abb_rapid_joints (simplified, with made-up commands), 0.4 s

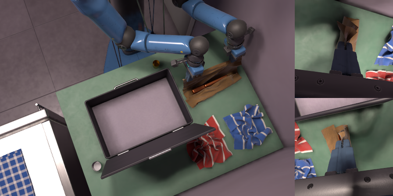R joints -53 16 98 -17 -111 -44, 401 107 140, 25 -14 -96, -97 -2 -25, 2. L joints 18 -9 130 -3 -105 -104, 391 330 145, 24 14 -96, 97 7 25, 2. Torso joints 712. Base. Camera 674 -210 1339, -21 8 -97, 37 93 0
T_ROB_R: MoveAbsJ [-53.0,16.2,98.0,-17.4,-110.9,-43.8], v10, fine, tool0;
T_ROB_R: g_MoveTo 2.0;
T_ROB_L: MoveAbsJ [18.0,-9.2,129.5,-3.4,-104.7,-104.5], v10, fine, tool0;
T_ROB_L: g_MoveTo 2.4;
Set_torso [711.6];
Set_base [0.0,0.0,0.0];

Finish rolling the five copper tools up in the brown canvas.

T_ROB_R: MoveAbsJ [-52.6,17.1,98.1,-19.0,-110.5,-44.8], v40, fine, tool0;
T_ROB_R: g_MoveTo 0.0;
T_ROB_L: MoveAbsJ [17.8,-8.1,129.5,-2.7,-104.1,-103.9], v40, fine, tool0;
T_ROB_L: g_MoveTo 0.0;
Set_base [-0.1,0.0,0.0];
